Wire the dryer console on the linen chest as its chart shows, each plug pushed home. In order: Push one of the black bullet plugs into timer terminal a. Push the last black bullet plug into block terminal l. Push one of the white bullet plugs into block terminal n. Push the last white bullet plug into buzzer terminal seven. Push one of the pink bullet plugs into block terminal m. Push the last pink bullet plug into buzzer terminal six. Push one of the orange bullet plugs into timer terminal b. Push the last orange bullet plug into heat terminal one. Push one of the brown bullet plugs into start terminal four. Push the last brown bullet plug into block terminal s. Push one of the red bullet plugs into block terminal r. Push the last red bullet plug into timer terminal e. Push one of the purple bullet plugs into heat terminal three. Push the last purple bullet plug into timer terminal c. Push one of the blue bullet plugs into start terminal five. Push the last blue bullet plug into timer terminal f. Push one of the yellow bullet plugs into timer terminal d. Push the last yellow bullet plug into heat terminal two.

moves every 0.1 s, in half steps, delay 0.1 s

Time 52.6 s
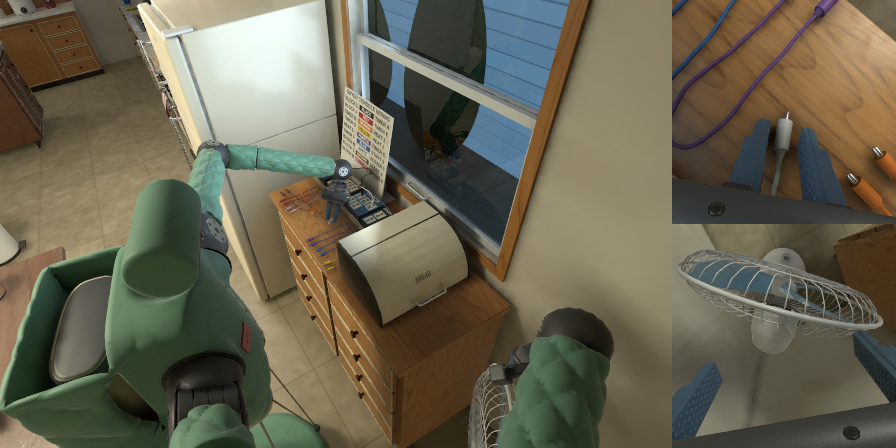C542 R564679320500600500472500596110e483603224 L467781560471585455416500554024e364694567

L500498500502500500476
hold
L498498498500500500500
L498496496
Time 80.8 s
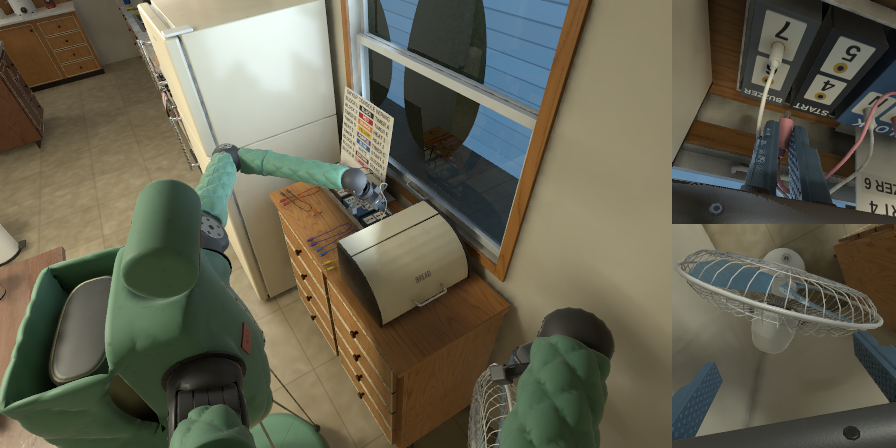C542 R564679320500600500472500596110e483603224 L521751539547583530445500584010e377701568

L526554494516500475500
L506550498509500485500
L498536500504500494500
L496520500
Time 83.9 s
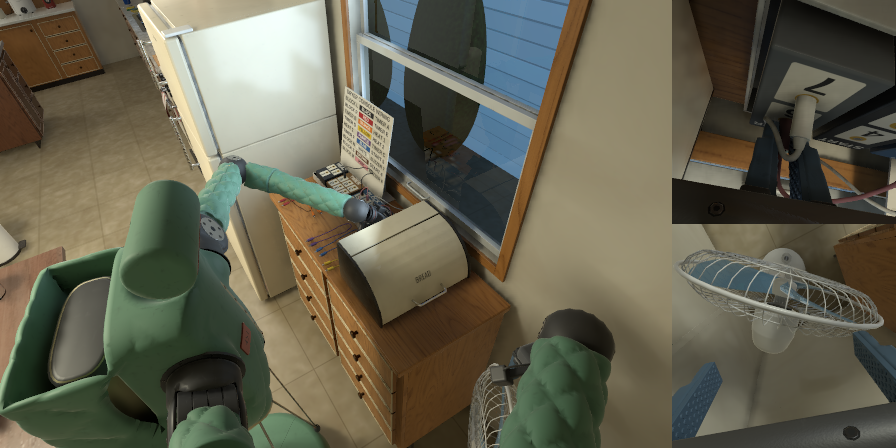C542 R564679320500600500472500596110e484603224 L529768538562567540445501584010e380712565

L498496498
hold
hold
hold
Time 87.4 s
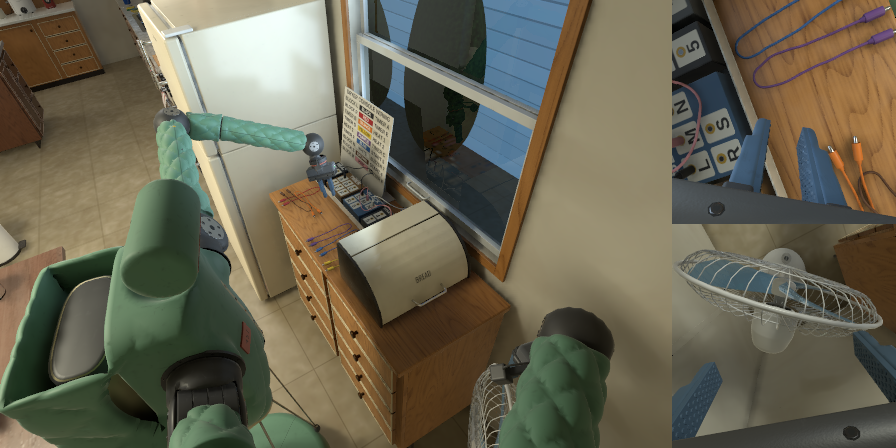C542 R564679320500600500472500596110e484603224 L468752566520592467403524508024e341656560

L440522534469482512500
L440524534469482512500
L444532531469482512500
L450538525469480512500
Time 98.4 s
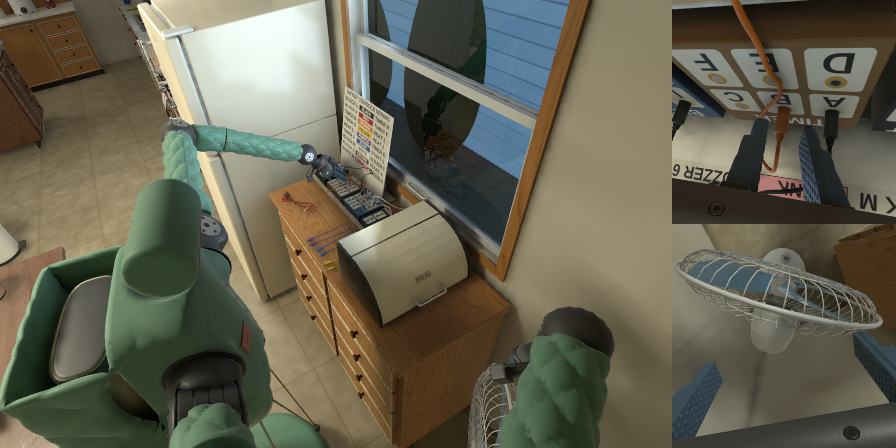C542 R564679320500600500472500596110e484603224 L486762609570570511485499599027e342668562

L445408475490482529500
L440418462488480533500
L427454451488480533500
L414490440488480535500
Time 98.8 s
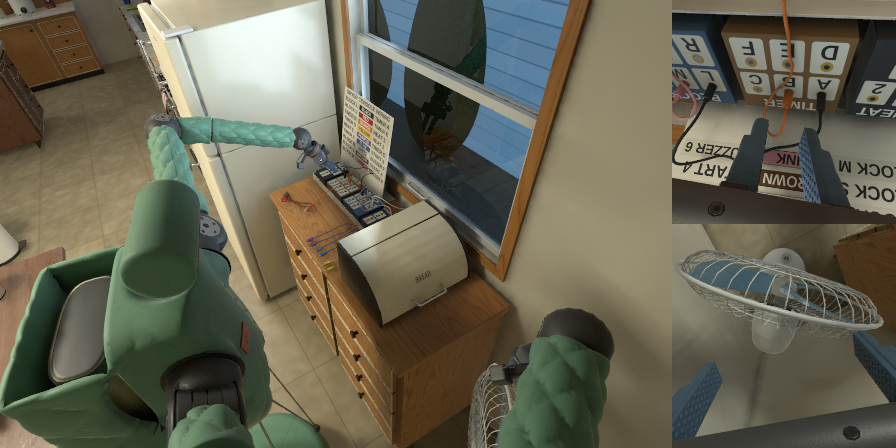C542 R564679320500600500472500596110e484603224 L475746604553584514473502596027e333659557

L408522438488480535500
L417540443488480533500
L439560456488482531500e515506509
L466570472488484527500
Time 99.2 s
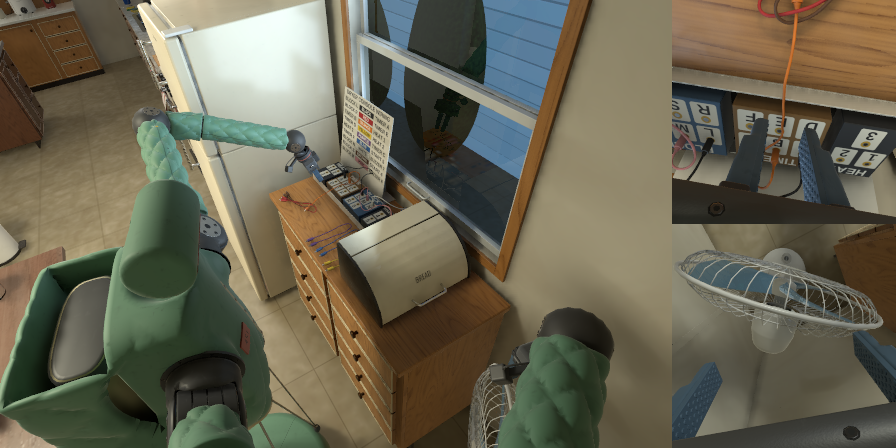C542 R564679320500600500472500596110e484603224 L457751593530594513459501591027e328651554

L489564487493490520500
L496548496495494512500
L498524498
hold
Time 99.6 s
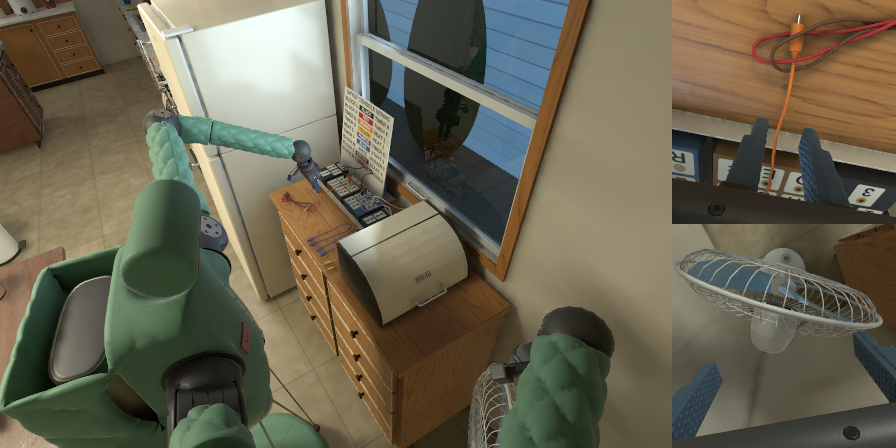C542 R564679321500600500472500596110e484602224 L455764591518598509453500588027e333655557

hold
hold
hold
hold
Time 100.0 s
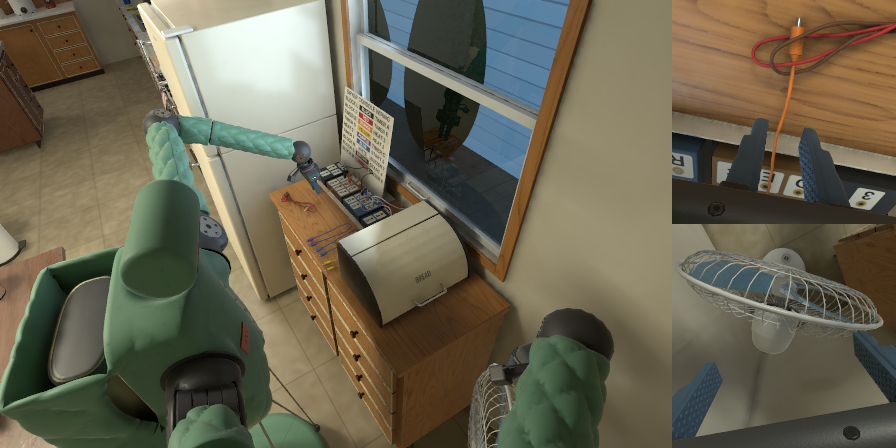C542 R564679320500600500472500596110e484603224 L455764590518598509453500588027e334655557

L500500500
hold
hold
hold
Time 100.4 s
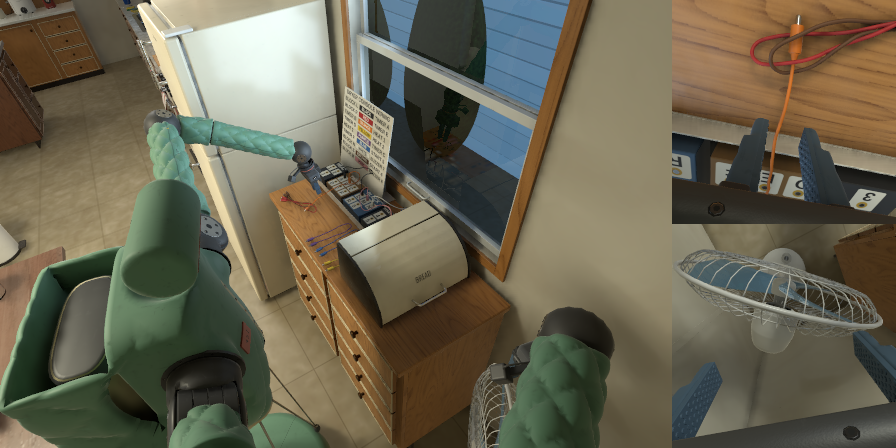C542 R564679320500600500472500596110e484603224 L455764591518598509453500588027e334656557

L500512496
L500528496502500498500
L500540496
L498538498
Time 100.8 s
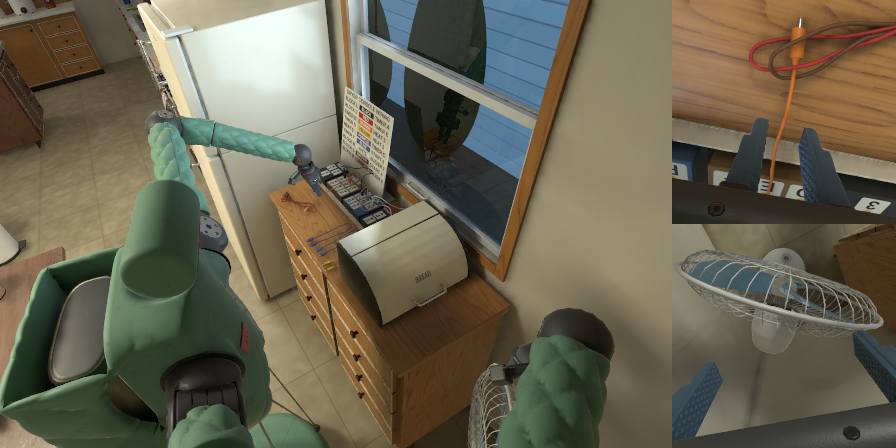C542 R564679320500600500472500596110e484603224 L455768591519598510453500588027e335657558

L496534496
L496524498
L498510498
hold
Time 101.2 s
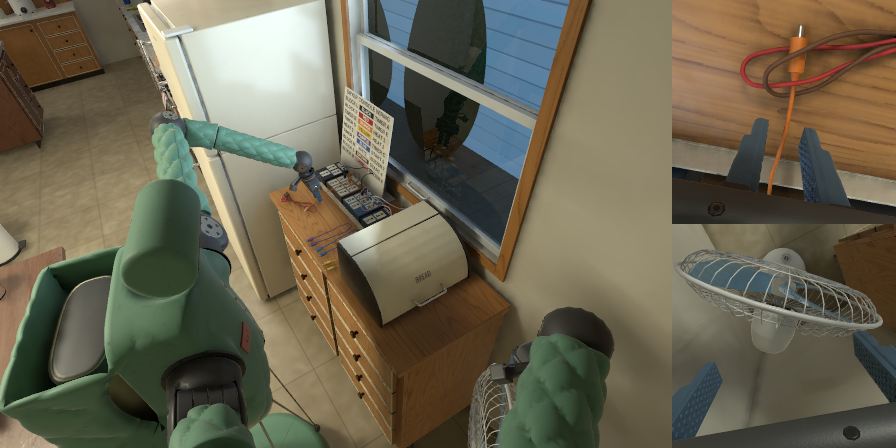C542 R564679320500600500472500596110e484603224 L455775591519598510453500588027e337659559

hold
L498496498500500500473
hold
hold
hold
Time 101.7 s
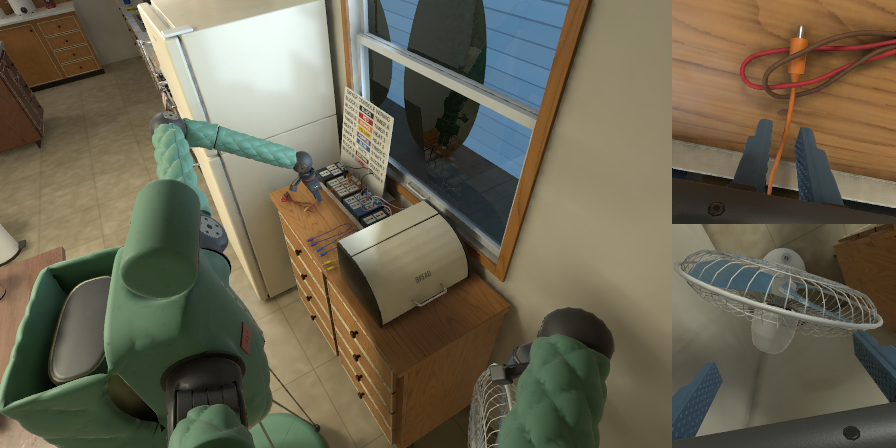C542 R564679320500600500472500596110e484603224 L455775590519598510453500588021e337659559

hold
hold
hold
hold
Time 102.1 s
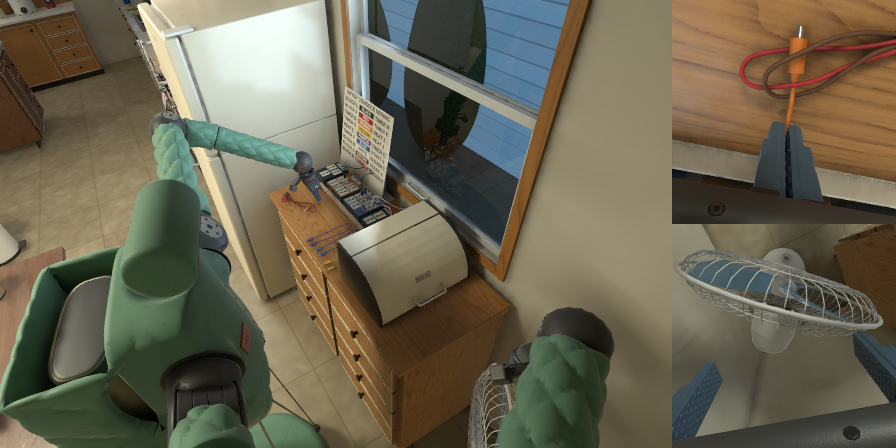C542 R564679320500600500472500596110e484603224 L455775591519598510453500588002e337659559

L498494496
hold
hold
hold
L498472498
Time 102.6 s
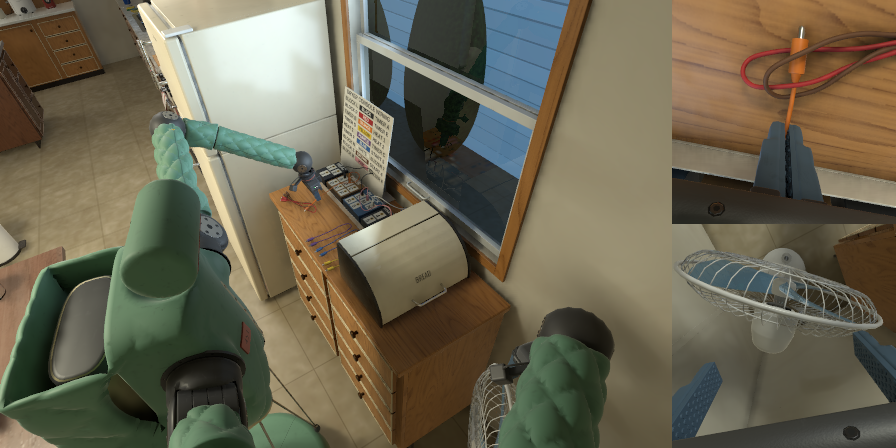C542 R564679320500600500472500596110e484603224 L455775590519598510453500588002e337659559

L500450498
L500428498
L500422496
L500416498e483492491
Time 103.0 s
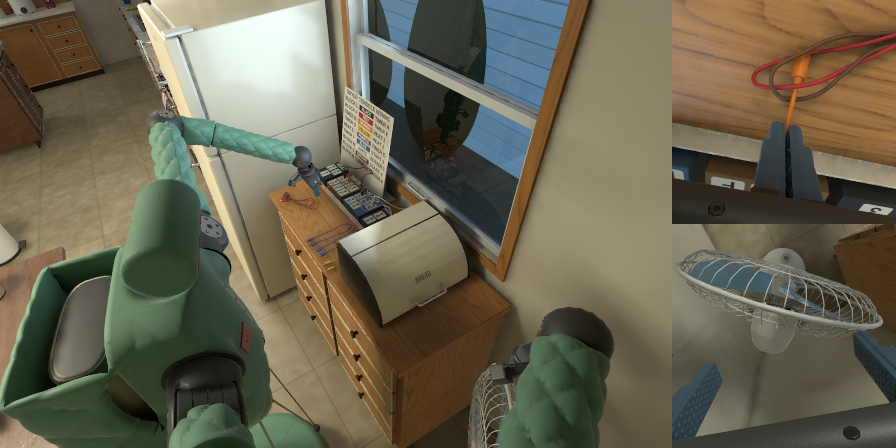C542 R564679320500600500472500596110e484603224 L455767590519598510453500588002e335656558

L500418500
L502416500
L502416500
L500418498
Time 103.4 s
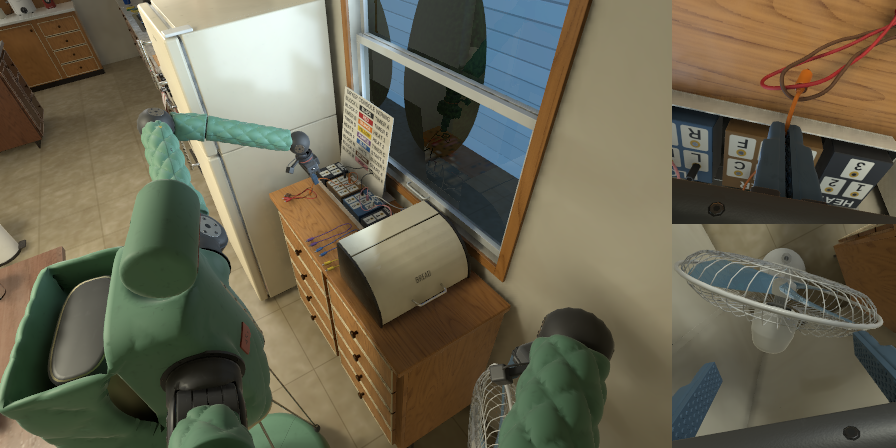C542 R564679320500600500472500596110e484603224 L455751591519598510453500588002e330652555

L500420496
L500426498
L500440498
L500464498
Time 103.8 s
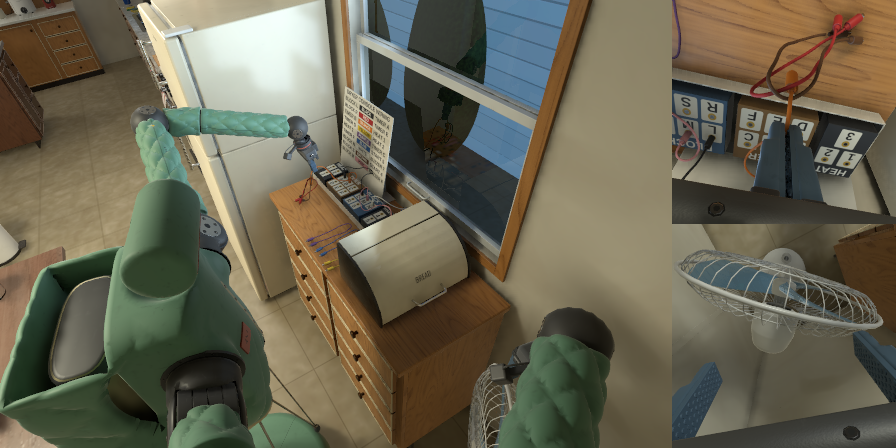C542 R564679320500600500472500596110e484603224 L456735591519598510453500588002e327649553

hold
hold
hold
hold
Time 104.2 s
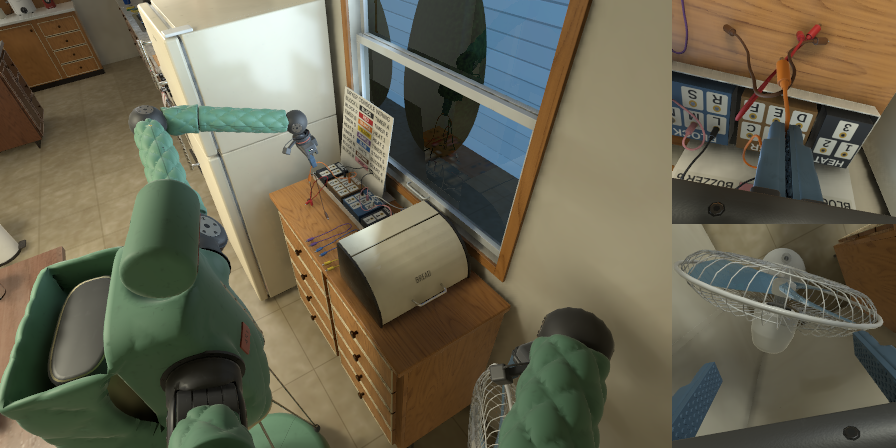C542 R564679320500600500472500596110e484603224 L456731591519598510453500588002e326649552

hold
hold
hold
hold
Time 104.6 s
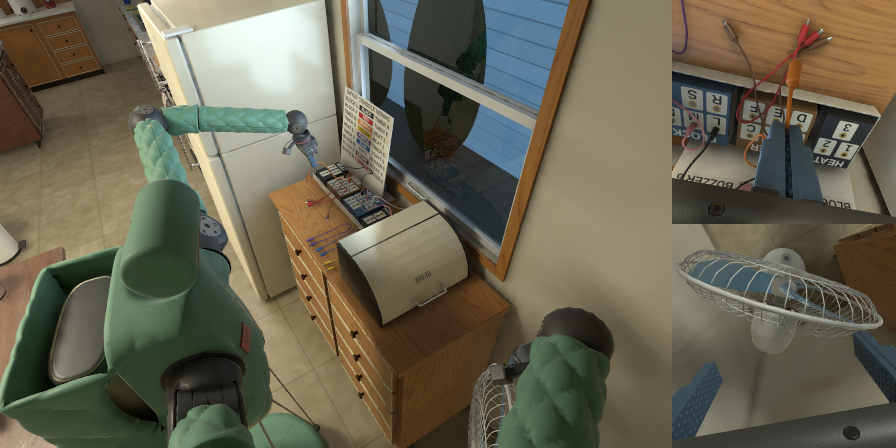C542 R564679320500600500472500596110e484603224 L456731591519598510453500588002e326649552

hold
L496498500
L481500511500504500500
L462504526500510502500
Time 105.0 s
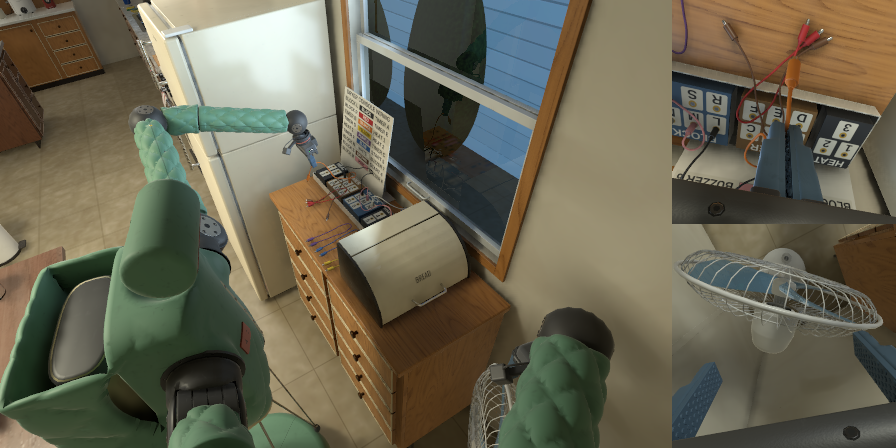C542 R564679320500600500472500596110e484603224 L456731591519598510453500588002e326649552

L445508541500516500500e481496489
L433514550500522500500e477496487
L429522554502524500500e479498487
L433534552502524500500
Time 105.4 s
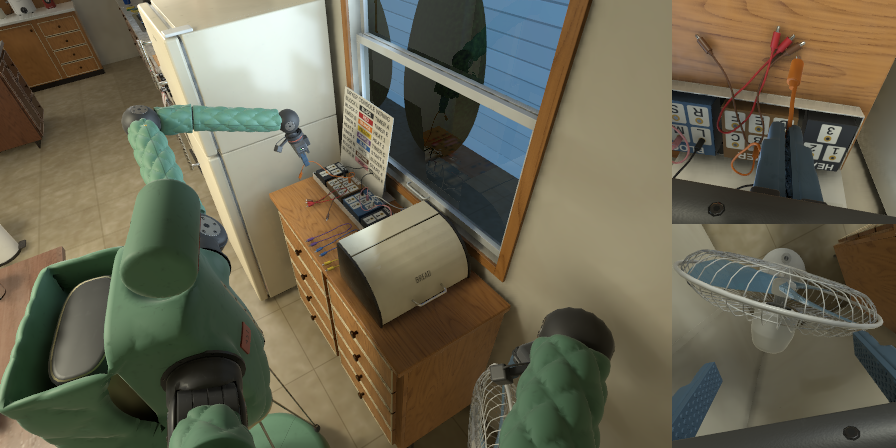C542 R564679320500600500472500596110e484603224 L446734599519598508463500593002e322646549

L445554545500526500500
L464572532500526500500
L485586517502524502500
L499590508502524500500
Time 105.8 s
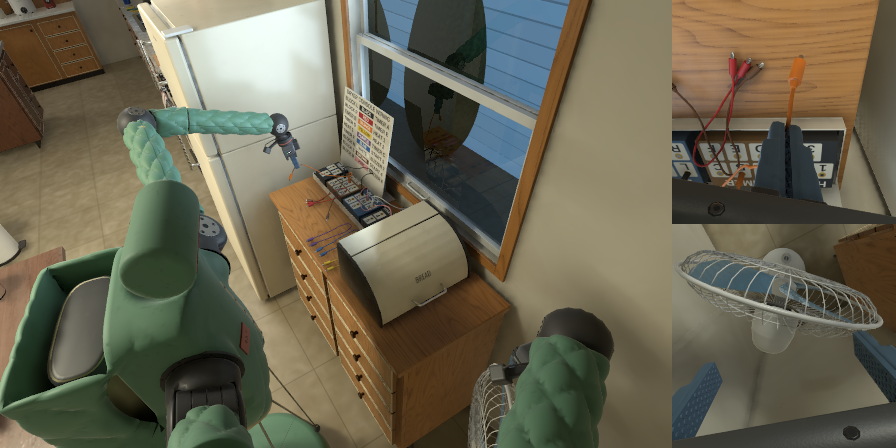C542 R564679320500600500472500596110e484603224 L436743608521598504478500598002e320648548

L512592503500518500500
L520592501500510500500
L524582500
L524570500
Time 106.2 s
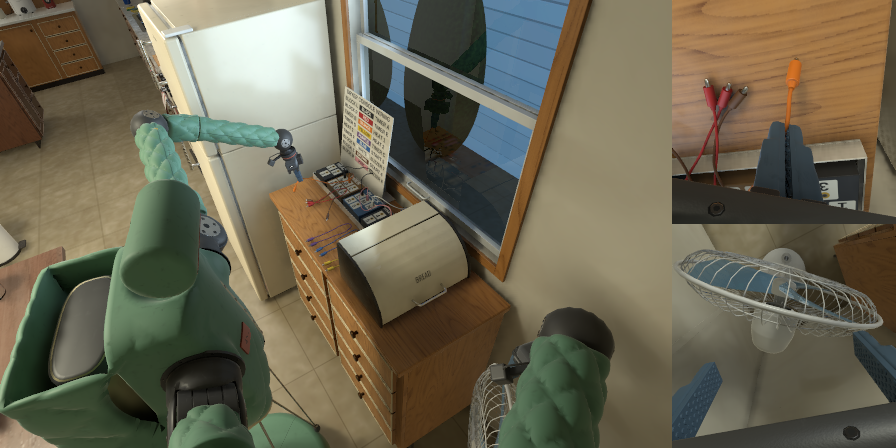C542 R564679320500600500472500596110e484603224 L437764610520598501493500600002e327654554

L520552499
L516536499500500500522
L508516499
hold
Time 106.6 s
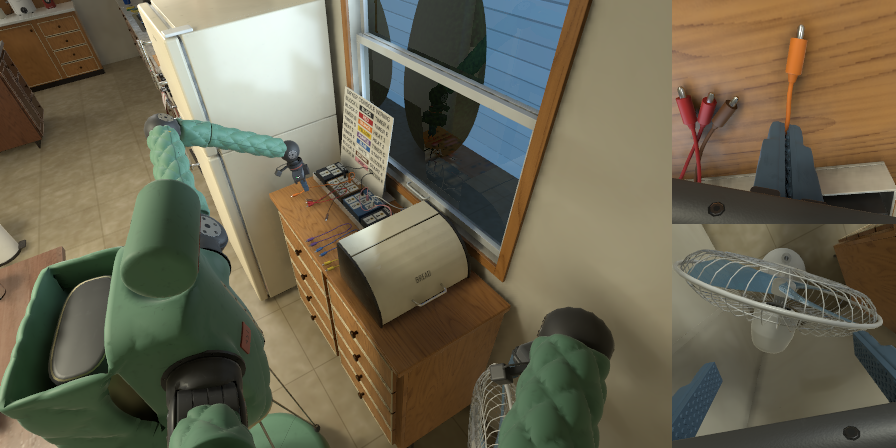C542 R564679320500600500472500596110e484603224 L441777610520598501493500600004e333660558

L498496498
L498496498
hold
hold
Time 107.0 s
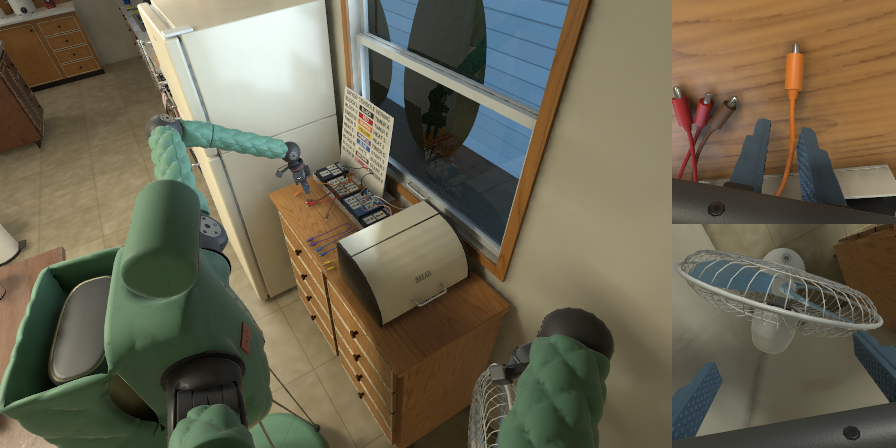C542 R564679320500600500472500596110e484603224 L442778610520598501493500600024e334660558

hold
hold
hold
hold
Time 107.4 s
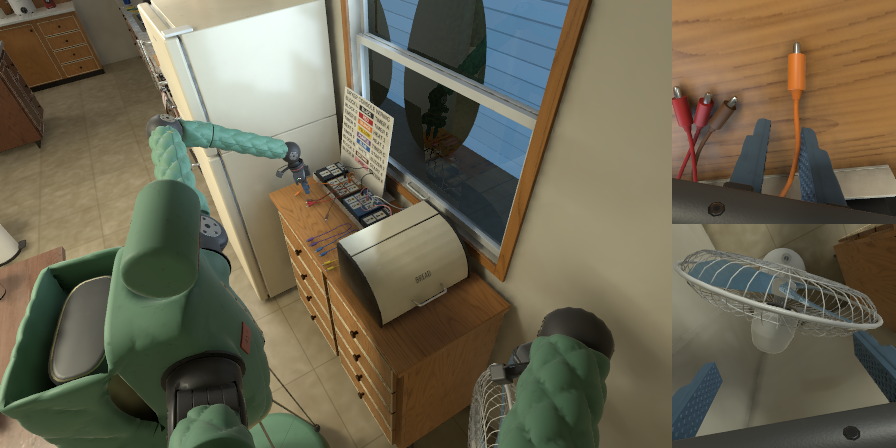C542 R564679320500600500472500596110e484603224 L442778610520598501493500600024e334660558

hold
L498484498498492508500
L498474498495484516500
L498470498493478522500
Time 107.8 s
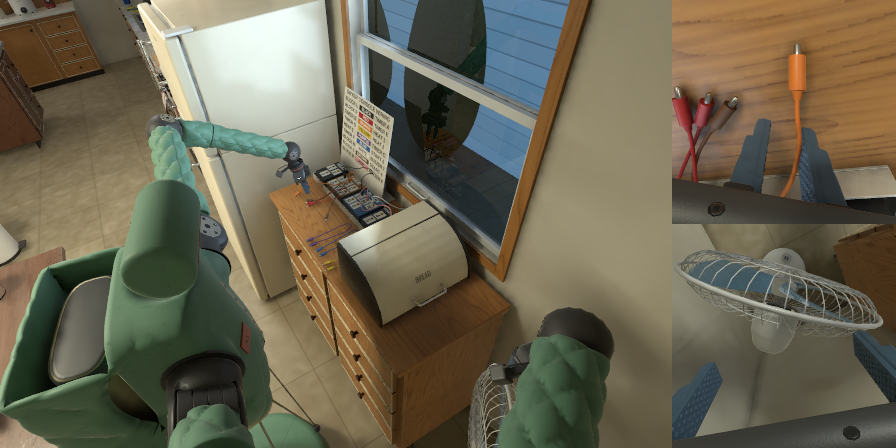C542 R564679320500600500472500596110e484603224 L442777610519598501491501600024e334660558

L496474496490474525500
L494478496490472527500
L490482497490474527500
L484488499490474527500
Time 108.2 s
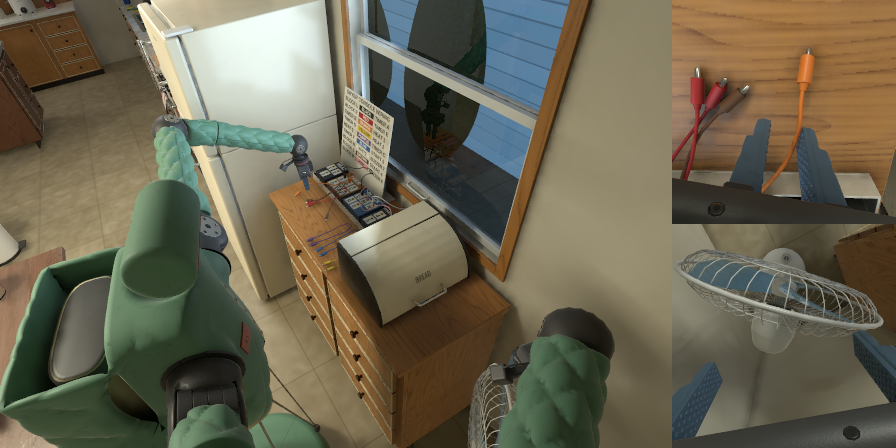C542 R564679320500600500472500596110e484603224 L441772610502600497473504596024e338663560

L480492501488474527500
L478496499488472527500
L478496499490472527500
L478496499490472527500
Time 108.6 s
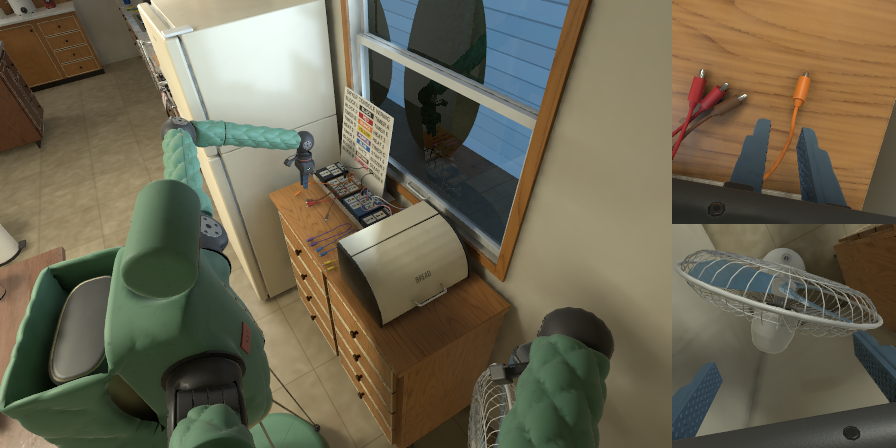C542 R564679320500600500472500596110e484603224 L438771610484598487455504589024e343667562

L478494501490474525500
L474496500493482520500
L470496500495490512500
L478496499
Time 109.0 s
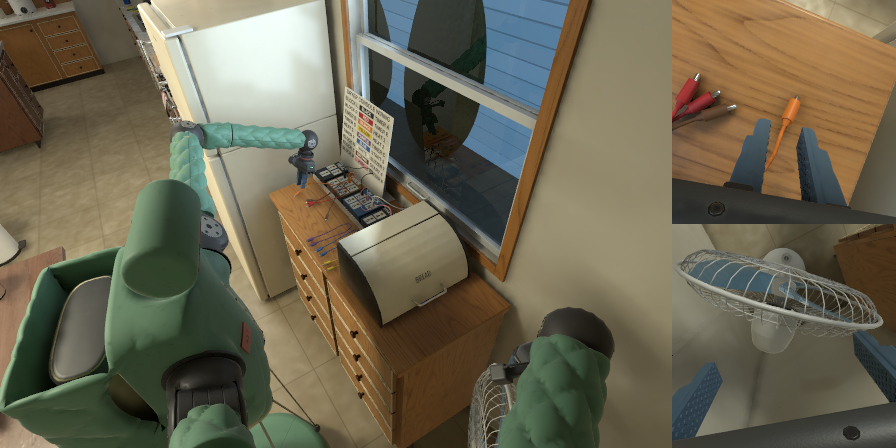C542 R564679320500600500472500596110e484603224 L433771611471593477439501580024e348671564

hold
hold
hold
hold
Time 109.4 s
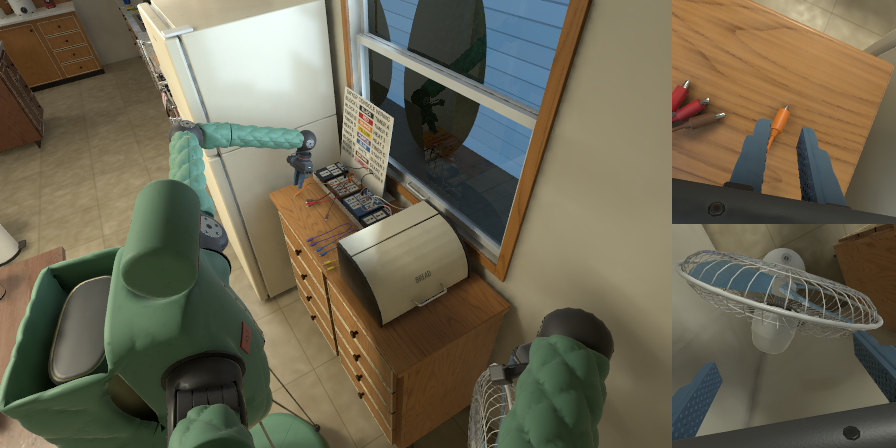C542 R564679320500600500472500596110e483603224 L431771611469592476438500579024e348671564

hold
hold
L496506494504514496500
L495518490507530490500
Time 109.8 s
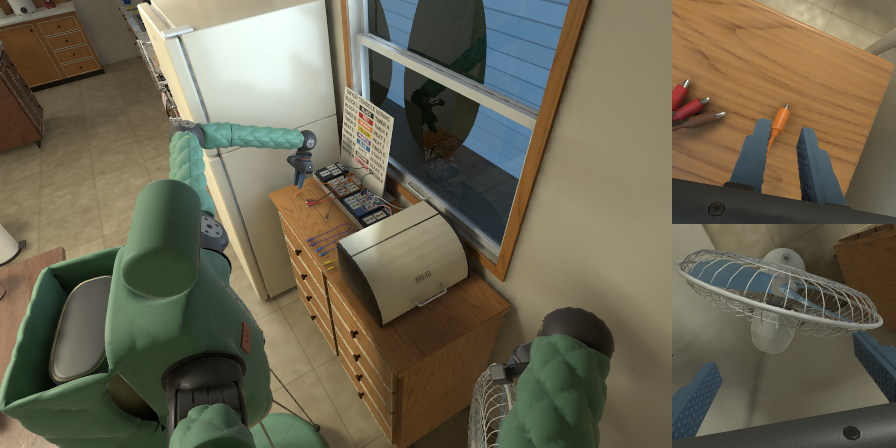C542 R564679320500600500472500596110e484603224 L431771611469592476438500579024e348671564

L493528490509538489500
L493528492507534488500
L494526494504522492500
L496522498
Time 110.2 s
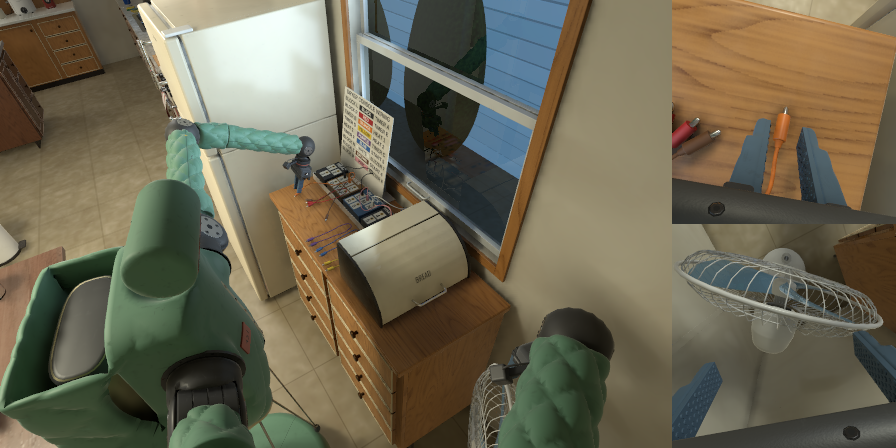C542 R564679320500600500472500596110e483603224 L430777610472595487457500590024e345668563

L496512498
L498504498
hold
L498496498500500500476
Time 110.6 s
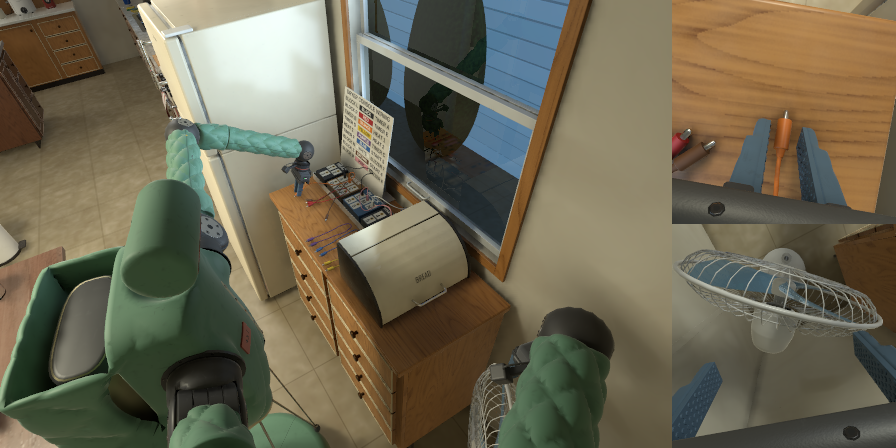C542 R564679320500600500472500596110e484603224 L429781610473595489461500592024e345668563

hold
hold
hold
hold
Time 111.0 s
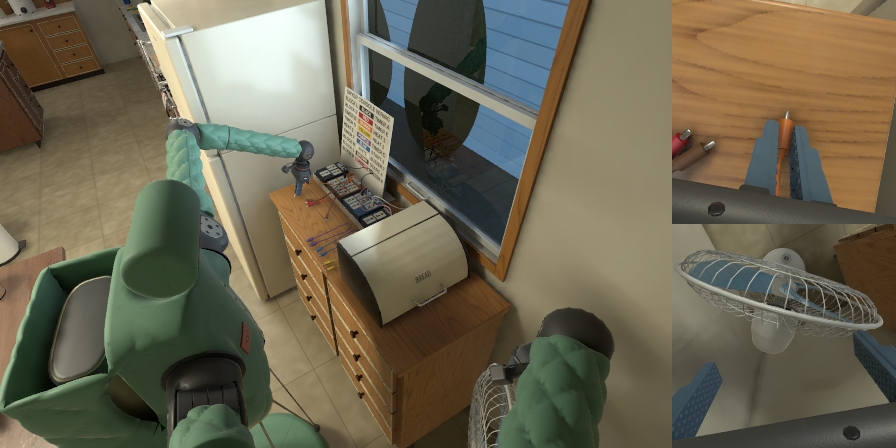C542 R564679320500600500472500596110e484603224 L429780609472595489461500592011e345668563

hold
L500474498502500496500
L500450498504502492500e480488493
L498424498507502482500
L500412496510502473500
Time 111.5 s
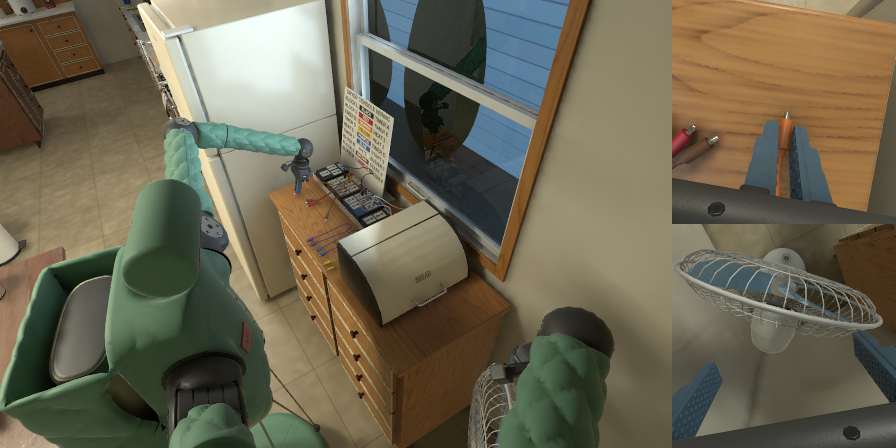C542 R564679320500600500472500596110e484603224 L430778610474596489461499592011e343666562

L506400504512502465500
L519400513514504463500
L540412531514504463500
L559434546514502463500
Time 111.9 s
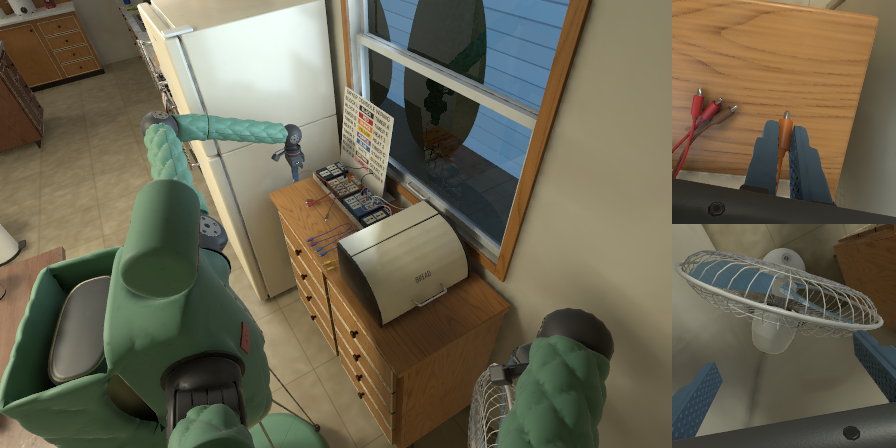C542 R564679320500600500472500596110e484603224 L431758611496600498463500593011e330655556

L574458559514502463500
L578478561514504463500
L582486563514504461500e523542517
L580490563516504461500
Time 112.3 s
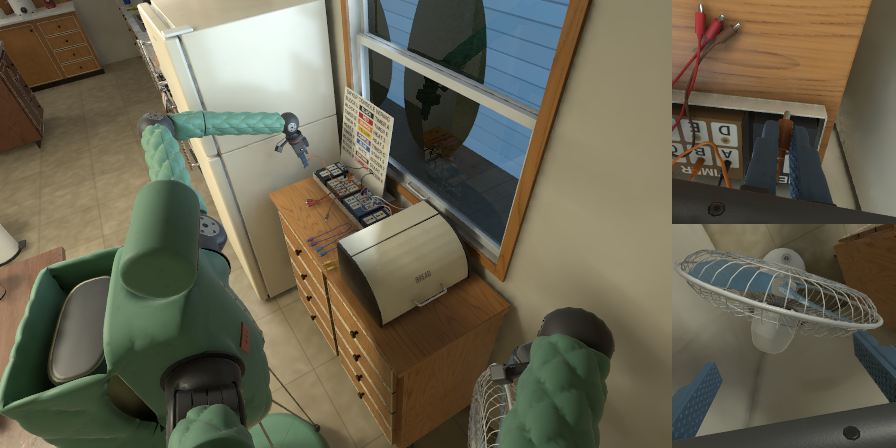C542 R564679320500600500472500596110e484602224 L446748622522597508465501594011e330657556

L580490563516502463500
L582498561516502463500
L577516557514502463500
L569538552514504463500
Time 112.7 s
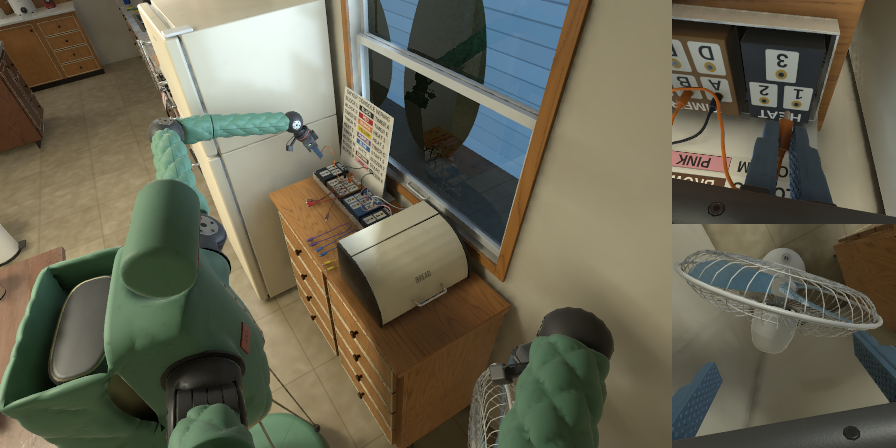C542 R564679320500600500472500596110e484603224 L462747635546587516467500594011e335665559

L544552535514502471500
L519560517511500477500
L504552502507500486500
L498534498
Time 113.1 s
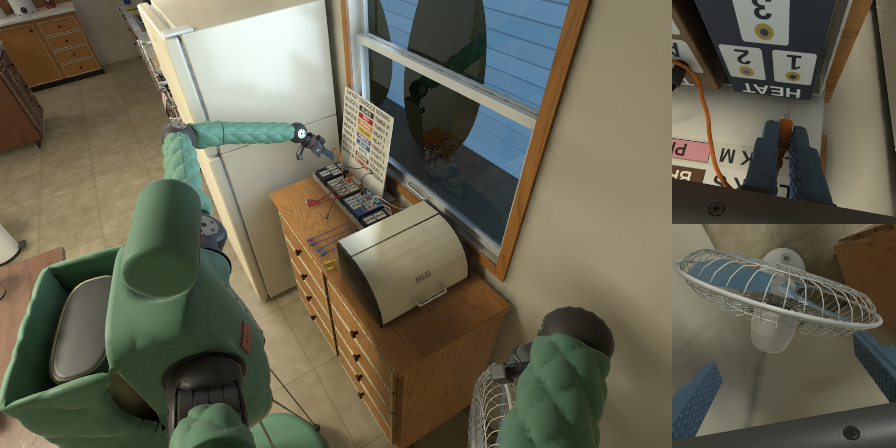C542 R564679321500600500472500596110e484603224 L473758643564574522469499595011e341671562

L498518496
L498510498
hold
hold
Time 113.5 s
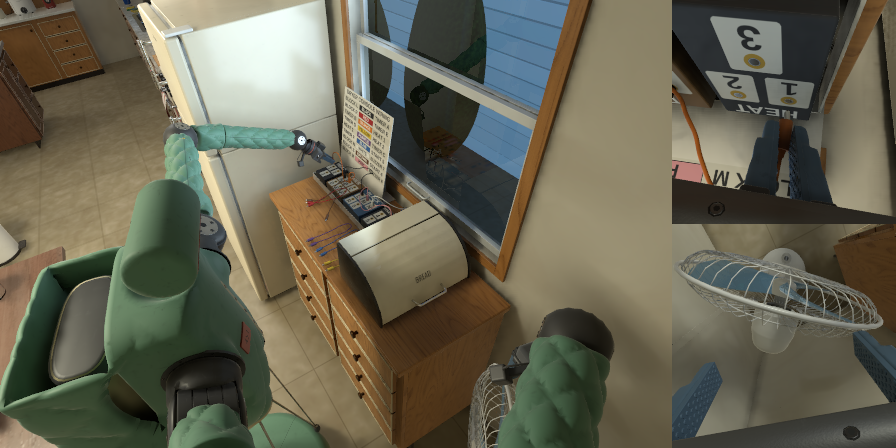C542 R564679320500600500472500596110e484603224 L473763643565572523469498595011e343672562

hold
hold
L498498494498500494500
L498502494499500490500
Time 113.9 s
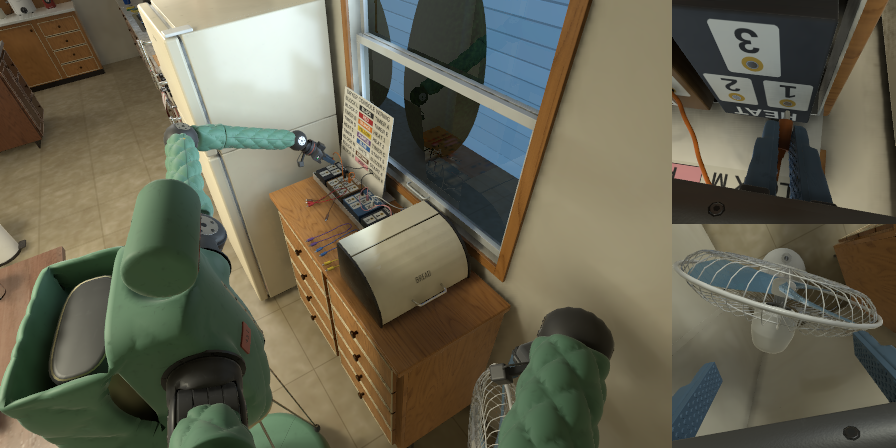C542 R564679320500600500472500596110e484603224 L473764644566572523469498595011e343672563

L498506496501500490500
L498506498
L498506498
L498508496
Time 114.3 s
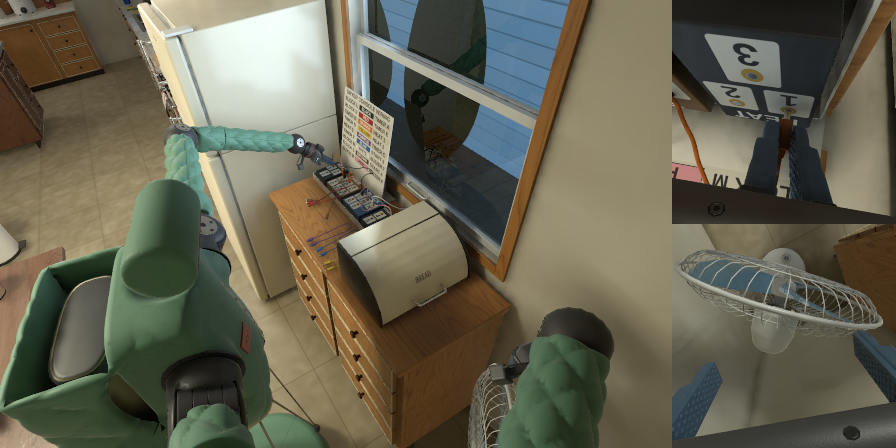C542 R564679320500600500472500596110e484603224 L472765643569569523469500595011e343673562

L500512496
L500514496
L500516496
L500518496
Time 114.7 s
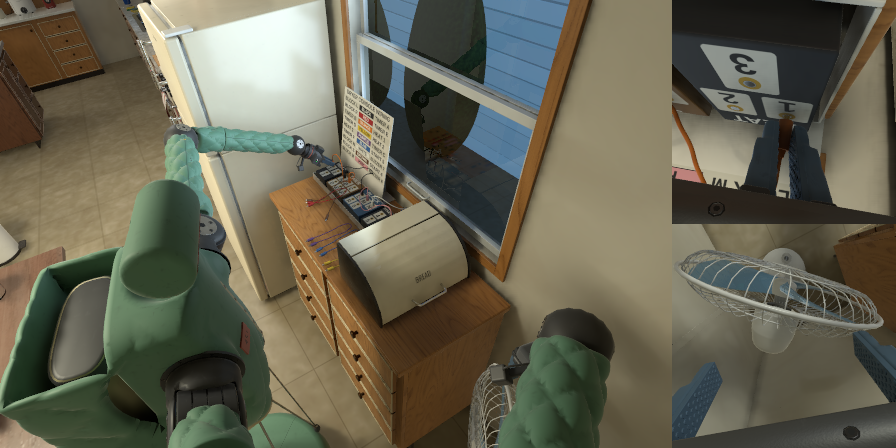C542 R564679320500600500472500596110e484603224 L472767643570568523468500595011e343673563

L500518496498502504500
hold
hold
L500502496
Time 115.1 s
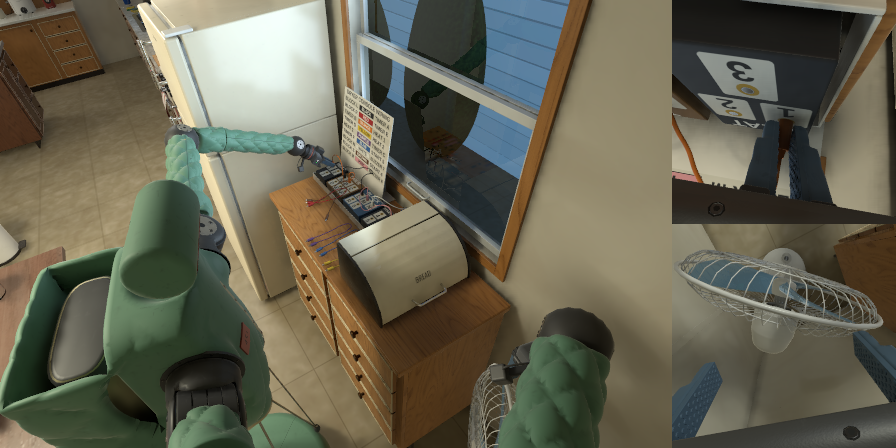C542 R564679320500600500472500596110e484603224 L472768643570568523469500595011e344674563

L500496496
L500494496
hold
hold
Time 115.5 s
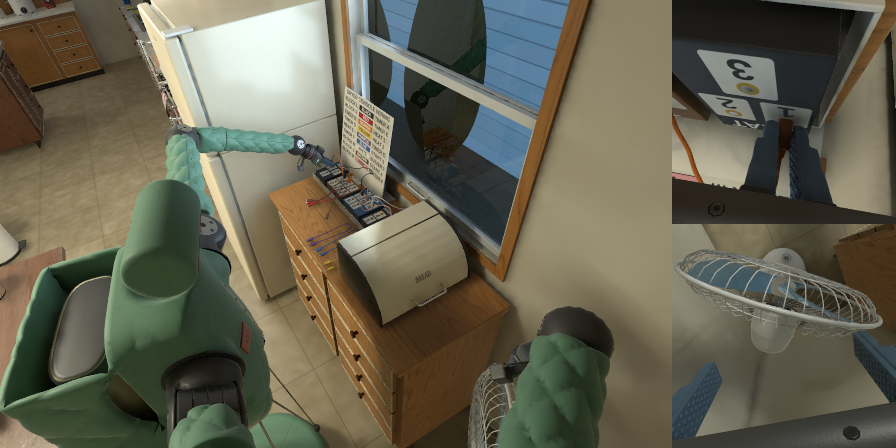C542 R564679321500600500472500596110e484603224 L472768643569569522469500595011e344673563

L500494496500500500513
hold
hold
hold
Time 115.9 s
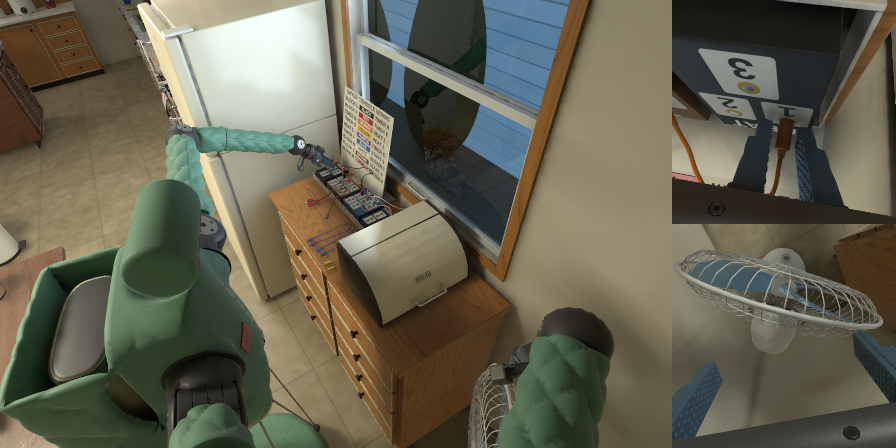C542 R564679320500600500472500596110e484603224 L473768643569569522469500595024e344673563

hold
hold
L484478493
L471458488498498500500
L463438482492492507500
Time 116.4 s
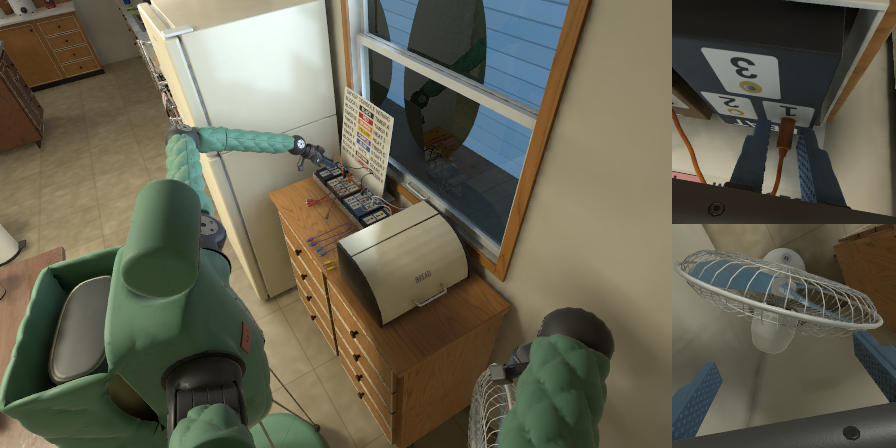C542 R564679320500600500472500596110e484603224 L472767643569569522469501595024e343673562

L464428474483486517500
L474428466479482523500
L485430459476480525500
L493446445474480524500
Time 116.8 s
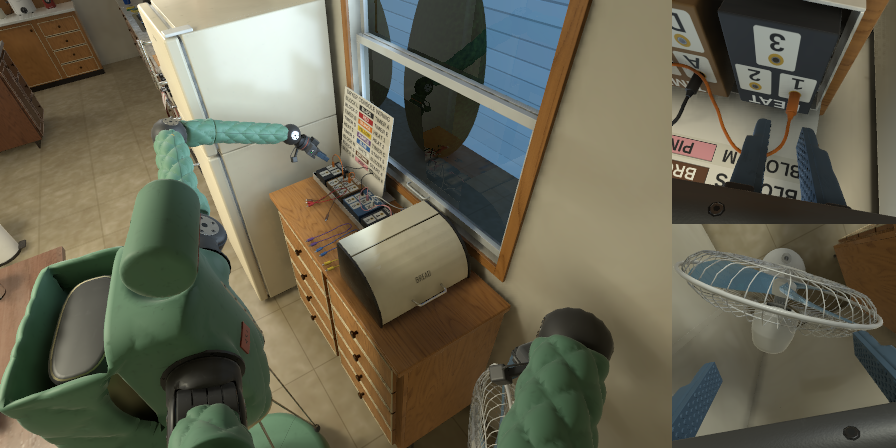C542 R564679320500600500472500596110e484603224 L465754638560577520461506592024e336664559

L496458432474478524500e502494500
L499474422474478524500
L499484416474478524500
L497496416474480524500
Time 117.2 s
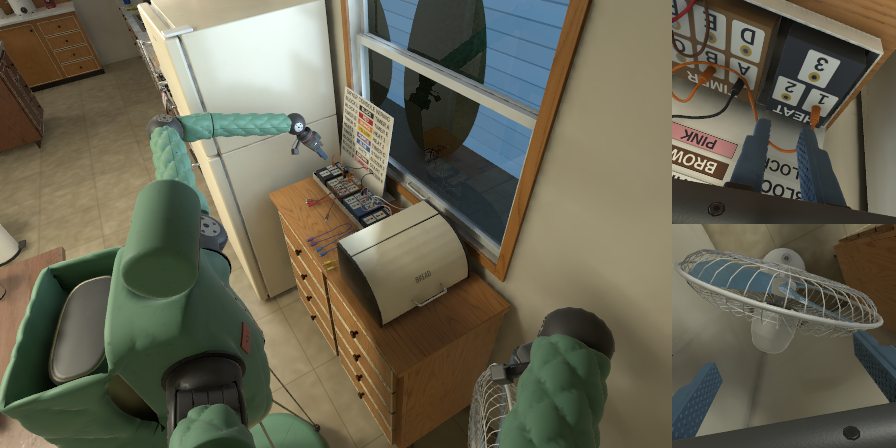C542 R564679320500600500472500596110e484603224 L464745626543589514446514583024e334661558

L497502414472480524500
L499508416472480524500
L499514416472480524500
L499518420474480524500
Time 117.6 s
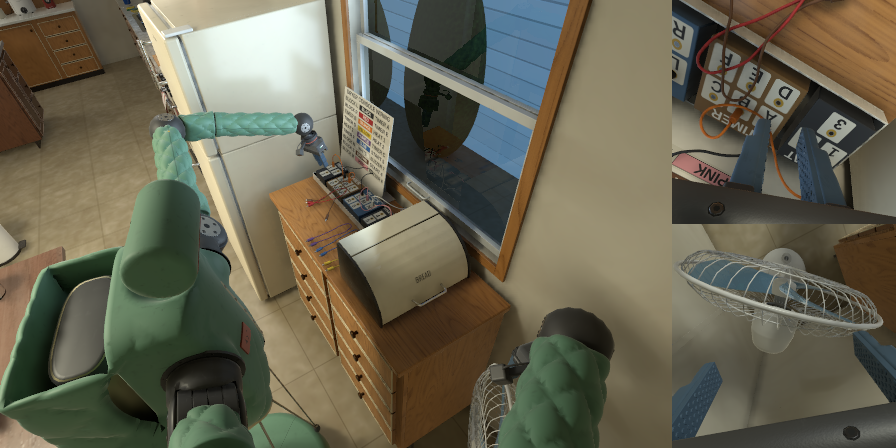C542 R564679320500600500472500596110e484603224 L464746609526597502431517571024e337661559

L499520416474478526500
L499520418474478524500
L499524420474480524500
L497528422472480524500
